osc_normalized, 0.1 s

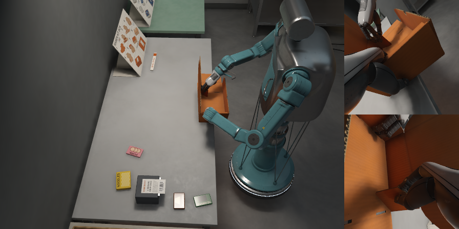R 470 -97 57, 41 -6 -91, 52 83 18, 0, tips 12 40 123, 22 50 126, 5 52 125. L 420 120 19, 1 -7 -100, -16 99 -7, 3, tips 16 -44 122, 20 -61 124, 4 -63 123. Base. Camera 422 1347 1485, 12 -64 -76, -99 -16 -2

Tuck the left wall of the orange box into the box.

[0.007, -0.001, 0.002, 0.000, 0.000, 0.000, 1.00, -0.017, -0.067, 0.044, 0.005, 0.056, 0.031, -0.001, 0.028, 0.014, 0.000, 0.000, 0.000, 0.000, 0.000, 0.000, 1.00, -0.014, 0.075, 0.051, 0.001, -0.048, 0.022, -0.002, -0.023, 0.007, 0.000, 0.000, 0.000]
